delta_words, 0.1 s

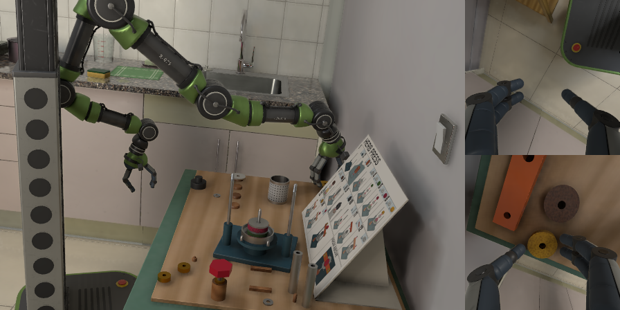R 367 645 1550, -1 100 -1, -88 -1 -47, 54, tips 0 -36 145, 12 35 147, -12 35 147. L -281 860 1853, 23 97 8, -92 25 -30, 59, tips 0 39 145, 12 -37 146, -12 -37 146. Base. Camera 1500, 3 35 94, 100 -9 0

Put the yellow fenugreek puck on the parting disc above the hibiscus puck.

R down 7 tipaway 0t500500500i500500500m500500500 L open 1t500500500i500500500m500500500 B500500500
